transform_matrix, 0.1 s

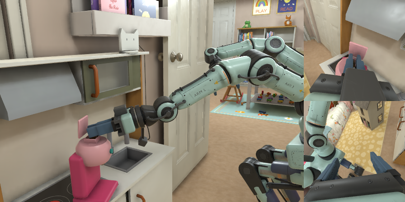R 281 177 253, -65 44 -62, 72 63 -30, 94. L 354 832 217, 60 76 -24, 79 -62 0, 12. Camera -236 1169 464, 69 -68 -24, -71 -71 -2
right matrix: -0.253 0.718 -0.649 0.281 0.641 0.626 0.444 0.177 0.725 -0.304 -0.619 0.253; gripper: 0.094
left matrix: 0.151 0.787 0.598 0.354 0.190 -0.617 0.764 0.832 0.970 -0.002 -0.243 0.217; gripper: 0.012

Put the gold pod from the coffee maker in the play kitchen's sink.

left matrix: 0.150 0.787 0.598 0.354 0.190 -0.617 0.764 0.832 0.970 -0.001 -0.242 0.217; gripper: 0.009
